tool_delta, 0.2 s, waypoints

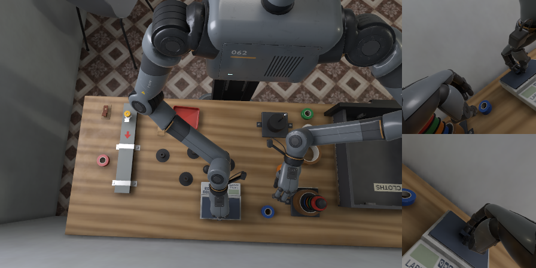R 81 1068 -54, 2 99 -11, 0 -11 -99, 6, tips 17 35 123, 25 58 125, 6 58 124, -14 43 56. L 280 993 13, -10 92 -37, 12 38 92, 23, tips 17 -27 123, 25 -66 124, 6 -66 124, -13 -40 67. Base. Camera 1129, 0 97 22, 100 0 0

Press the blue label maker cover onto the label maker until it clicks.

R500496503503500500494t503523490i499487495m500490495r500500500 L500500500t500500500i500500500m500500500r500500500 B500500500
